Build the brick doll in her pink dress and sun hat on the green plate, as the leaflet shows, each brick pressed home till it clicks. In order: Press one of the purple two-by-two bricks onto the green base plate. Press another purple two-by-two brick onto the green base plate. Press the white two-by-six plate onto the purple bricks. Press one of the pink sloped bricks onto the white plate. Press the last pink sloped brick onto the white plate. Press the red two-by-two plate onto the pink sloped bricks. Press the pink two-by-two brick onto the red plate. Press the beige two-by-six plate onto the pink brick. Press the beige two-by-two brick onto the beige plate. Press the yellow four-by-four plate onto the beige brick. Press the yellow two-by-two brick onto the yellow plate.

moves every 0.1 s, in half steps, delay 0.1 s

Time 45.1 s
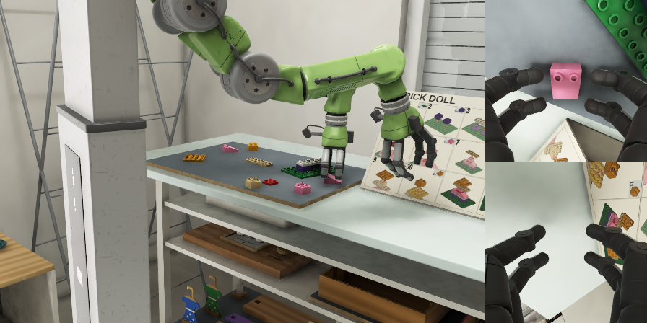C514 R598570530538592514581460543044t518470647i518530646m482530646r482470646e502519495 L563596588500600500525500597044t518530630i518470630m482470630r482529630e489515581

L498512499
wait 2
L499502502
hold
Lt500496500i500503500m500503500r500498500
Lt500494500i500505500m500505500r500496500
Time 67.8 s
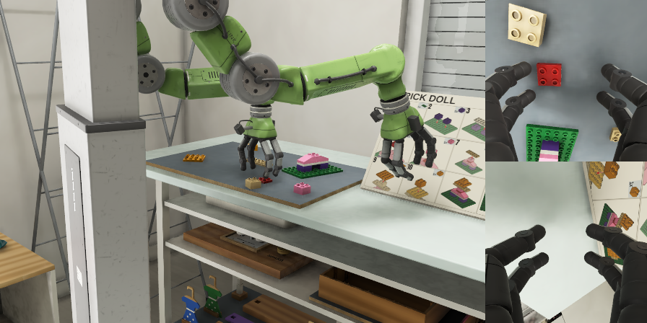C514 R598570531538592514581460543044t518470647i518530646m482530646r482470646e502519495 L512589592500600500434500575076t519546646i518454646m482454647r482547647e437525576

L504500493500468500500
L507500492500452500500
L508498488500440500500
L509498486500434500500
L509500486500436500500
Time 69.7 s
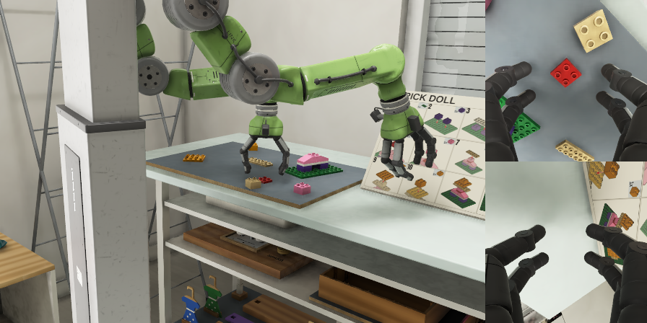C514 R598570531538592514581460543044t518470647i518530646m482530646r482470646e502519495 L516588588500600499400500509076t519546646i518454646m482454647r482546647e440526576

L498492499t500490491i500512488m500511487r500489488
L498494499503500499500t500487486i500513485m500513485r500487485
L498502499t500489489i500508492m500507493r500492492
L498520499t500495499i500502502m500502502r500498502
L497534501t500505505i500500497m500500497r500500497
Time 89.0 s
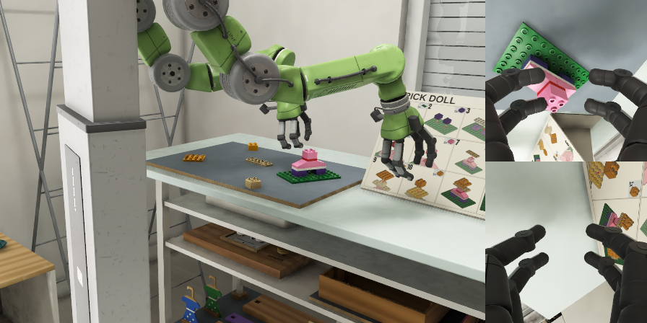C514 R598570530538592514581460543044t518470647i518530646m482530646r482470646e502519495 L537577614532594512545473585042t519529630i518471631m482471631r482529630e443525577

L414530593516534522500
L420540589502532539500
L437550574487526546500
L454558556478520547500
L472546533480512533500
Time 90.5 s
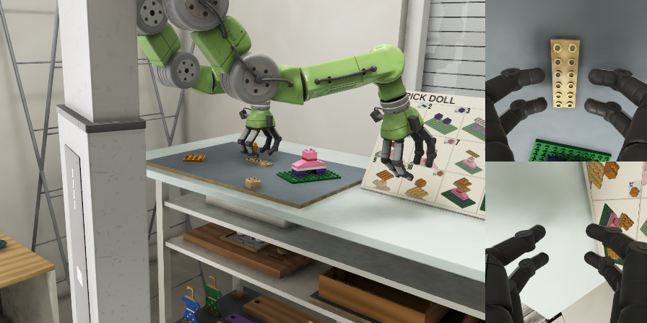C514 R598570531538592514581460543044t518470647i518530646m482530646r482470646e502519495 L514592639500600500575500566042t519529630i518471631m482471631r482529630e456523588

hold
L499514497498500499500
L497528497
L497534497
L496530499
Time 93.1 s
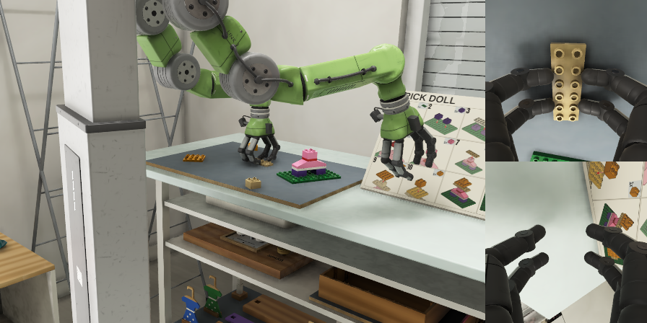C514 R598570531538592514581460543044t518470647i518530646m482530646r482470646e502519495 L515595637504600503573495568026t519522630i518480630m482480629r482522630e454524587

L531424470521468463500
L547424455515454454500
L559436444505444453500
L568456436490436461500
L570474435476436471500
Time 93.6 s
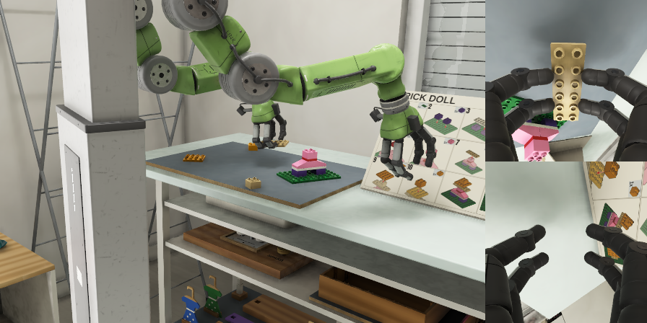C514 R598570530538592514581460543044t518470647i518530646m482530646r482470646e502519495 L529578625532593518528472592026t519522630i518480630m482480629r482522630e442525576

L569482432468436483500
L564484429465436492500
L560486427463436509500
L553490429464440526500
L545492441470450539500
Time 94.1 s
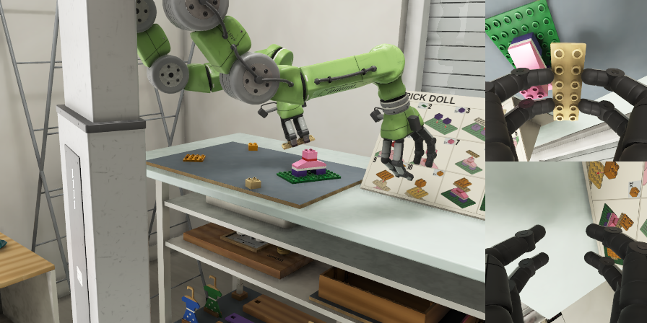C514 R598570531538592514581460543044t518470647i518530646m482530646r482470646e502519495 L545575607519598506473499596026t519522630i518480630m482480629r482522630e456524581

L534496456480464542500
L519500475488478530500
L506506489493490515500
L497508497
L496506501
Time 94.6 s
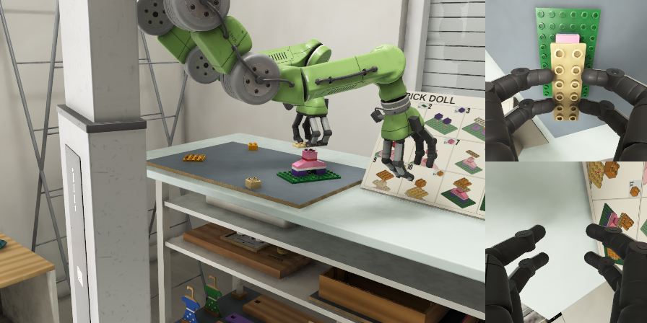C514 R598570530538592514581460543044t518470647i518530646m482530646r482470646e502519495 L548575602500600499460501592026t519522630i518480630m482480629r482522630e473519584

hold
L499504502
L500504500
hold
hold
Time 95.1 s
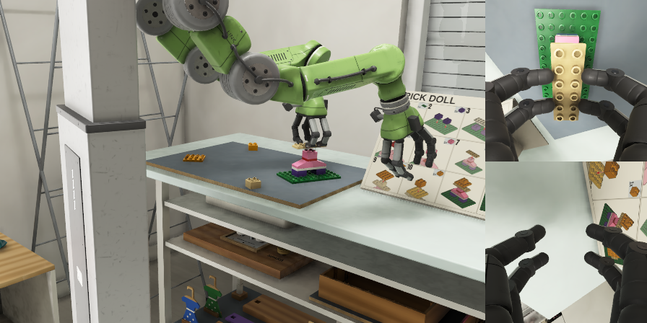C514 R598570530538592514581460543044t518470647i518530646m482530646r482470646e502519495 L548576602500600499460501592026t519522630i518480630m482480629r482522630e473519584

hold
L496500499
L496500499
hold
hold
L500504500501500503500
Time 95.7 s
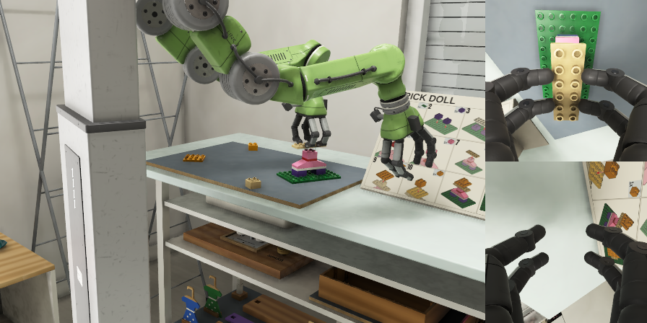C514 R598570530538592514581460543044t518470647i518530646m482530646r482470646e502519495 L548575602500600499460501592026t519522630i518480630m482480629r482522630e473519584

L504508501503500503500
L503510499
L500510500
L498510499
L498508499
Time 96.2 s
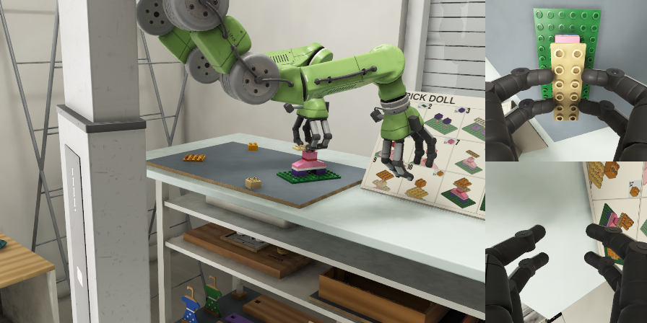C514 R598570530538592514581460543044t518470647i518530646m482530646r482470646e502519495 L548577602499600501460499592026t519522630i518480630m482480629r482522630e474519584

L496506499
hold
L499502497
L501502498
L502504501t499494497m500510496
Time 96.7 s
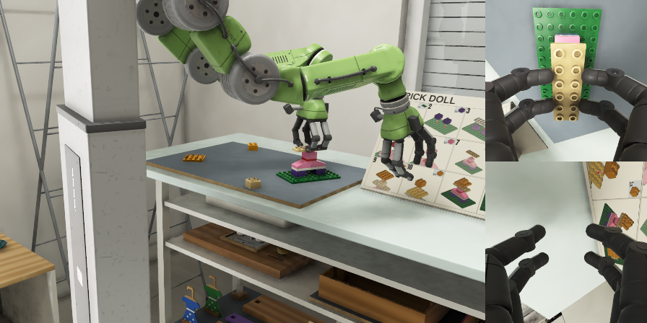C514 R598570530538592514581460543044t518470647i518530646m482530646r482470646e502519495 L549578602499600501460499592026t519522630i518480630m482480629r482522630e474519584

L501504503
L499504504
L495504503
hold
L496504499
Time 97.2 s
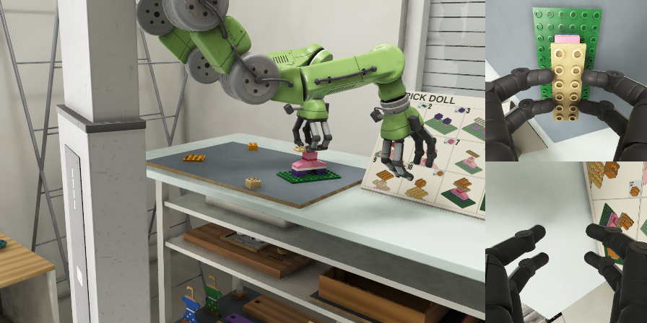C514 R598570530538592514581460543044t518470647i518530646m482530646r482470646e502519495 L549578602499600501460499592026t518522630i518480630m482480630r482522630e474519584

L497506497
L498508499
L498514499
L498518499
L498522499
L498522499
L496526499
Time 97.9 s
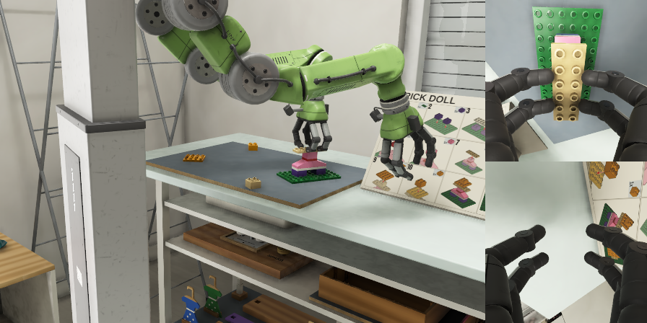C514 R598570530538592514581460543044t518470647i518530646m482530646r482470646e502519495 L549579602500600501460499592026t518522629i518480629m482480629r482522629e474519584

L496528499
L496530499
hold
L496528501
hold
L496526501t500495499i500508497m500508497r500491497
L496514499t500498500i500503500m500503500r500497500
L498504499500500500500t500501500i500500501m500500501r500500501
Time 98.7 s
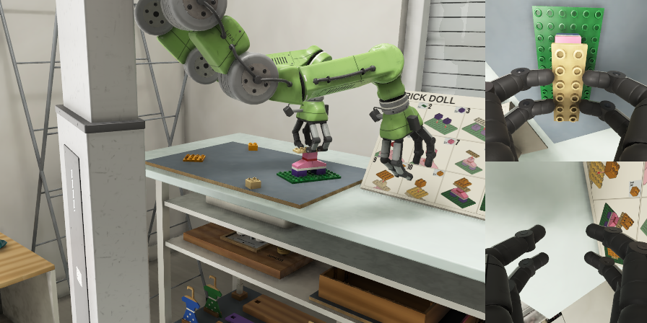C514 R598570530538592514581460543044t518470647i518530646m482530646r482470646e502519495 L549579602500600501460499592026t518523628i518480628m482480628r482522629e474519584

L498502499t500502500i500499500m500499500r500501500
Lt500503500i500498500m500498500r500502500
L496502499t500503500i500497500m500497500r500503500
L496500499t500504500i500493500m500493500r500506500
L496490499t500503501i500493501m500493501r500505501
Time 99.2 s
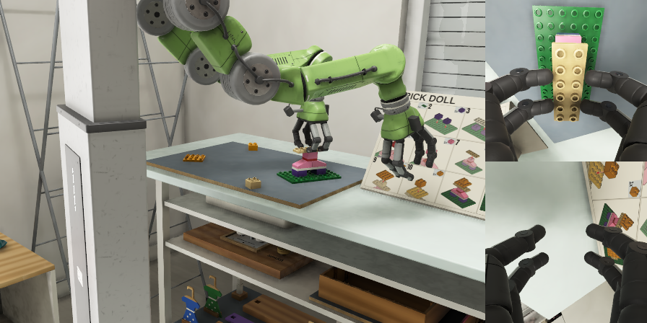C514 R598570530538592514581460543044t518470647i518530646m482530646r482470646e502519495 L549579602500600501460499592032t518526628i518478629m482478629r482525629e473519584

L498482499r500503501
L498480499501502498500t500501502i500497502m500497502
L493484496502504494500i500498501m500498501
L475494485505512479500r500500501
L455500472508520463500
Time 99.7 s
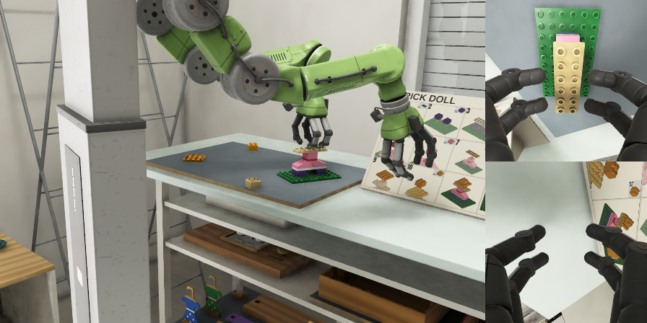C514 R598570531537592514581460543044t518470647i518530646m482530646r482470646e502519495 L548575601504600502462499593041t518529631i518472630m482472630r482529630e468521582

L429504455513532456500
L408502442514542458500
L396506433514550471500
L396512433513552487500
L401530437509550505500
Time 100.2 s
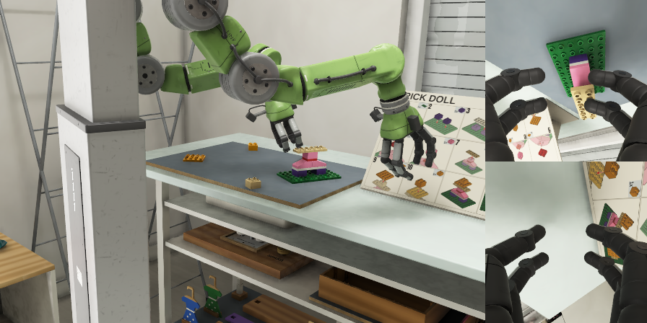C514 R598570530538592514581460543044t518470647i518530646m482530646r482470646e502519495 L528575588536593506495496600042t518529631i518471630m482471630r482529631e427524575

L407548444507548523500
L425568454504540546500
L446574467501528559500
L473556480499516546500
L489532490501506523500
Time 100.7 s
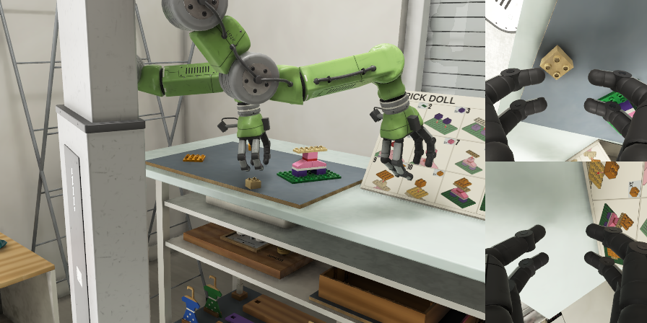C514 R598570531538592514581460543044t518470647i518530646m482530646r482470646e502519495 L508589576503600500532499595042t518529631i518471630m482471630r482529631e429524577

L495516496
L496506499499500502500
hold
hold
hold
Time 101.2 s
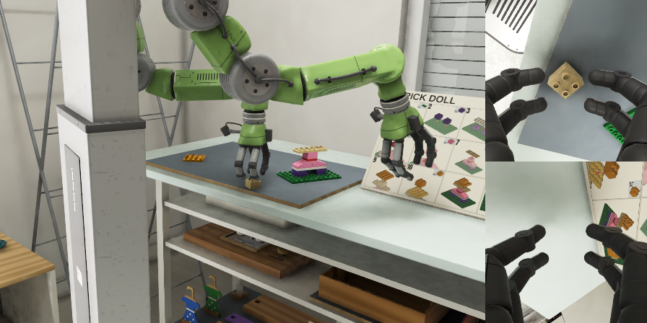C514 R598570530538592514581460543044t518470647i518530646m482530646r482470646e502519495 L507591575500600500533500595042t518529631i518471630m482471630r482529631e431524577

hold
L500504500
L500504500
hold
hold
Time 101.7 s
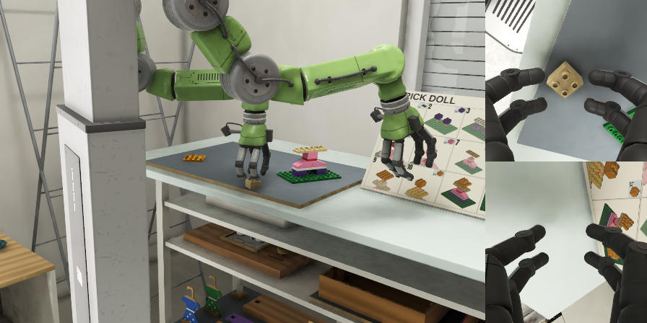C514 R598570530538592514581460543044t518470647i518530646m482530646r482470646e502519495 L508591575500600500532500595042t518529631i518471630m482471630r482529631e431524577

L499512497t500494500i500505500m500505500r500495500
L499522496
L499522497r500495500
L498518499i500505500m500505500r500495500
Lt500499500i500505500m500505500r500495500
Lt500498500m500505500r500495500
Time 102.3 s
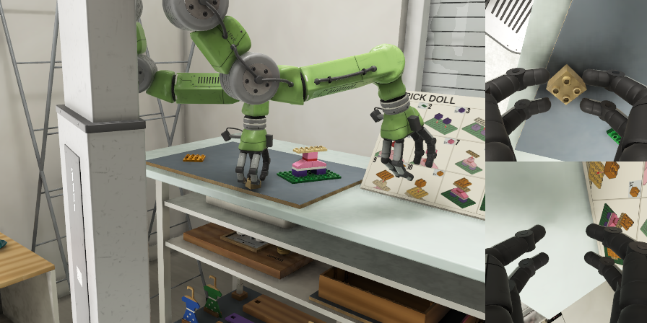C514 R598570531538592514581460543044t518470647i518530646m482530646r482470646e502519495 L507595575500600500533500595029t518523631i518478630m482478630r482522631e431525577

Lt500497500i500505500m500505500r500495500
Lt500497500i500505500m500505500r500495500
Lt500496500m500505500r500495500
Lt500496500i500505500m500505500r500495500
Lt500496500i500505500m500505500r500495500
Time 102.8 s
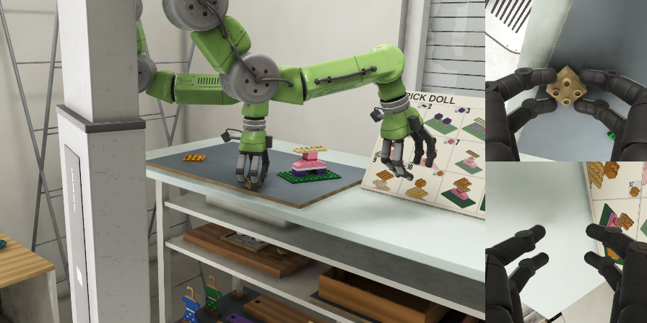C514 R598570531538592514581460543044t518470647i518530646m482530646r482470646e502519495 L508595575500600500532500595019t518519631i518484630m482484630r482515631e431525577

Lt500496500m500505500r500495500
Lt500496500i500499500m500505500r500499500
Lt500496500i500499500m500499500r500500499
L498504499t500498498i500505497m500505497r500494496
L498502499t500495496i500511495m500511494r500489494
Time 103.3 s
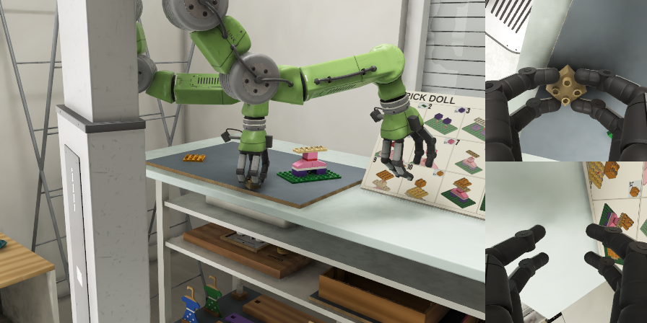C514 R598570531538592514581460543044t518470647i518530646m482530646r482470646e502519495 L508595575500600500533500595013t518514631i518485631m482486631r482513631e431525577

L502490501499500496500t500494495i500514493m500514492r500487493
L507472504500500487500
L520446515499502464500
L537426527502502444500t500493495
L560426541505502449500t500492495r500486493
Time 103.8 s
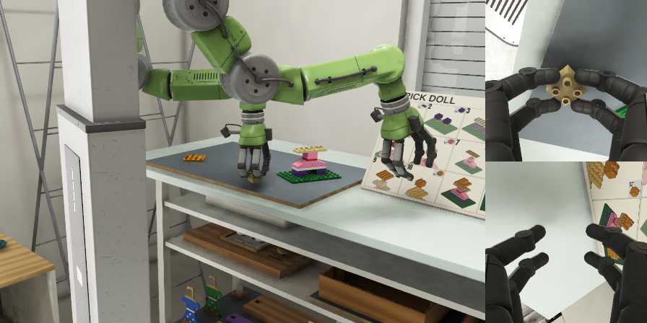C514 R598570531537592514581460543044t518470647i518530646m482530646r482470646e502519495 L511587577517599500533495594013t518515631i518486631m482487631r482513631e422523576

L582438551507502466500i500514492m500515491r500485492
L596454560509502486500
L601466563508502503500
L600472565505502523500
L593478563501502536500
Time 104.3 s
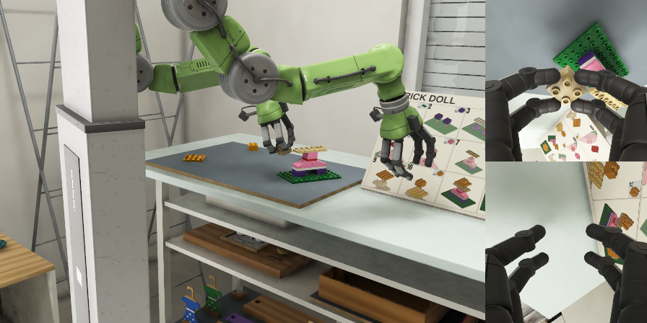C514 R598570530538592514581460543044t518470647i518530646m482530646r482470646e502519495 L534573592533594504533484593013t518515631i518486630m482487631r482513631e443525577

L575482553495502545500
L553490537494502544500
L529498520494500530500
L510504508497500514500
L497508501
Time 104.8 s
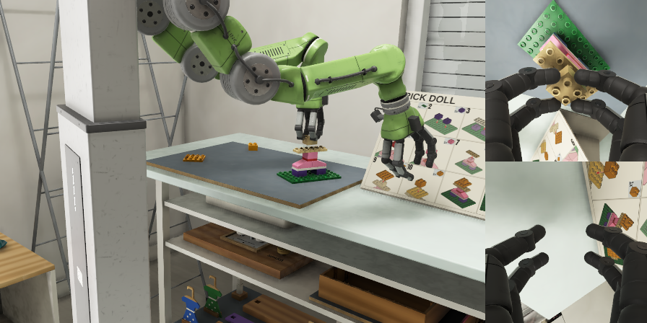C514 R598570531538592514581460543044t518470647i518530646m482530646r482470646e502519495 L549571602501600500537500593013t518515631i518486630m482487631r482513631e473517584

L496508499
L498506499500500500500
hold
hold
L498504499
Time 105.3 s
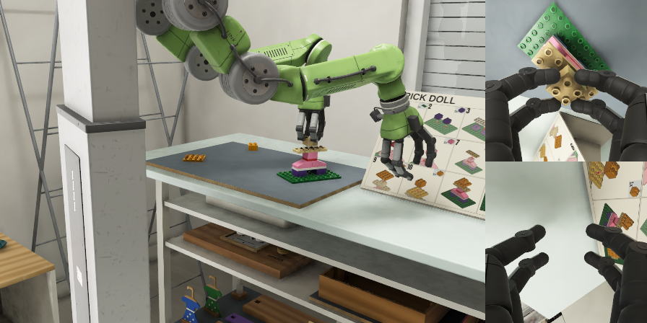C514 R598570530538592514581460543044t518470647i518530646m482530646r482470646e502519495 L548571602500600500538500593013t518515631i518486630m482487631r482513631e474517584

hold
hold
L496500501
L496500501
hold
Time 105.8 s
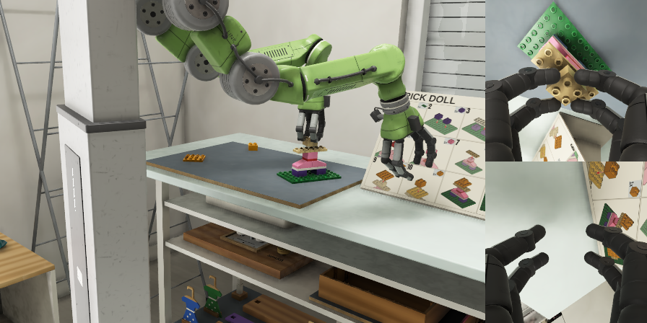C514 R598570530538592514581460543044t518470647i518530646m482530646r482470646e502519495 L548572602500600500538500593013t518515631i518486630m482487631r482513631e473517584

L498502499
hold
hold
L500504500500494500500m500515490r500486493
L502504501501488498500
L502506501
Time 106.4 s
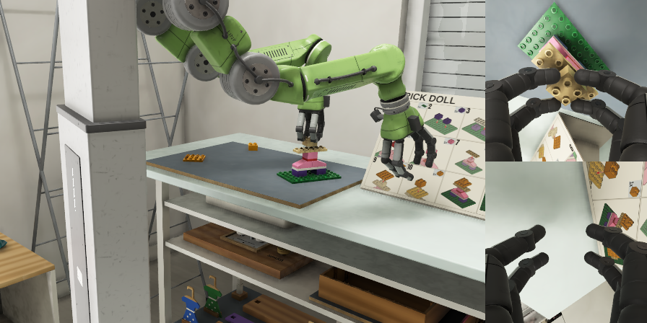C514 R598570530538592514581460543044t518470647i518530646m482530646r482470646e502519495 L548572602501600500533500594013t518515631i518486630m482487631r482513631e473517584

L500508500
L500510500498500499500
L498510499
L496506501500500500500
hold
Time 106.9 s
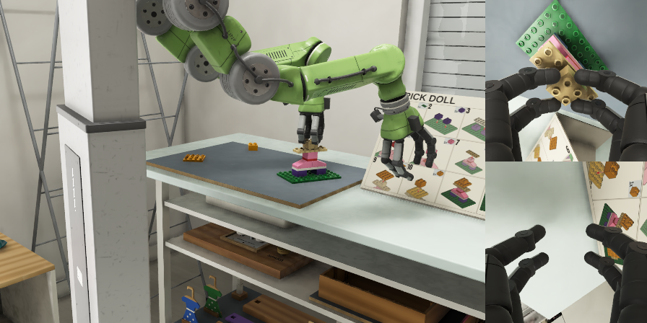C514 R598570530538592514581460543044t518470647i518530646m482530646r482470646e502519495 L548574602501600500533500595013t518515631i518486630m482487631r482513631e473518584

L496504499
L499504497
L501504498
L504504499
L501504503
L499504504
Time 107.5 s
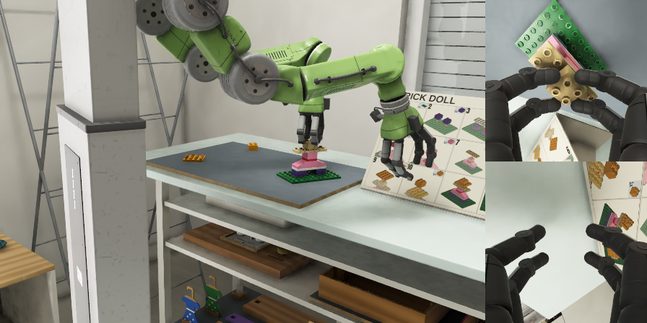C514 R598570530538592514581460543044t518470647i518530646m482530646r482470646e502519495 L549574602501600500533500595013t518515631i518486630m482487631r482513631e474517584

L495504503
hold
L496506499
L496508499
L496512499
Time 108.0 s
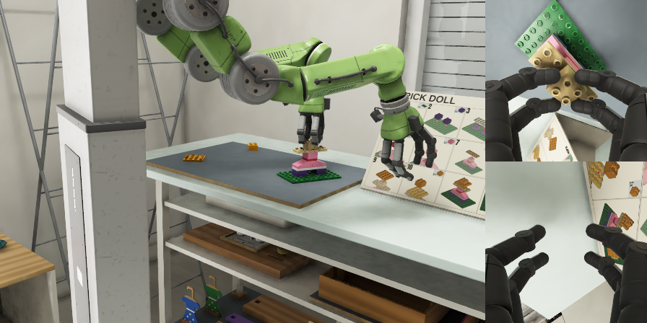C514 R598570530538592514581460543044t518470647i518530646m482530646r482470646e502519495 L549574602501600500533500595013t518515631i518486630m482487631r482513631e473518584

L498518499
L496522499
L496522499
L496526499
L496528499m500514492r500485492
